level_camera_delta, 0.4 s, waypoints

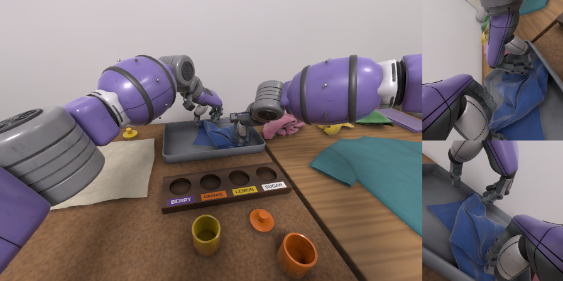R 96 339 474, -1 100 5, -19 -6 98, 0, tips 16 35 124, 22 48 125, 7 46 123, -12 47 121. L -16 284 519, -16 93 32, -88 1 -47, 45, tips 15 -17 125, 21 -77 126, 4 -76 125, -13 -77 122. Base. Head -12 35. Camera 366, 0 58 81, 100 0 0

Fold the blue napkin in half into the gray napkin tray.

R500500500500500500500t505537481i496476488m498493496 L502501503500503502499t500500500i501500500m500500500r500500500 B500500500 E501501
